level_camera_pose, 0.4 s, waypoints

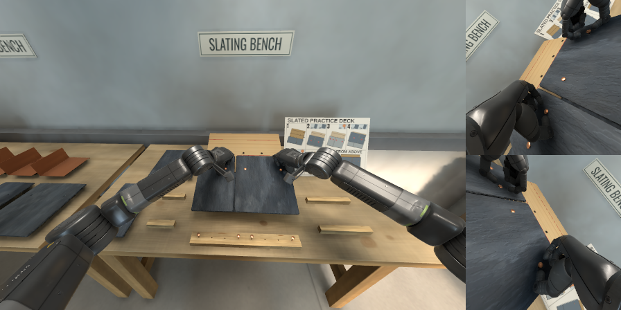R 200 417 509, 5 91 41, -50 -33 80, 16, tips 18 23 106, 18 65 108, 6 43 74, -10 41 65, -22 40 58. L -34 416 520, 1 91 41, -56 34 -76, 15, tips 17 -23 106, 18 -64 108, 7 -43 74, -10 -40 66, -21 -39 60. Base. Head 3 28. Camera 1331, 0 56 83, 100 1 0
R550604377505591541450467580016t500500500i500500500m500500500r500500500l500500500 L491604380501591541444534424015t500500500i500500500m500500500r500500500l500500500 B500500500 E500500

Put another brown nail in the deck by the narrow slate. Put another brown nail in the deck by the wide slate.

R553600376505591540450467580012t500505500i500501500r500499501l500499501 L489600379501591541444534424015t500497500i500499500m500500499 B500501500
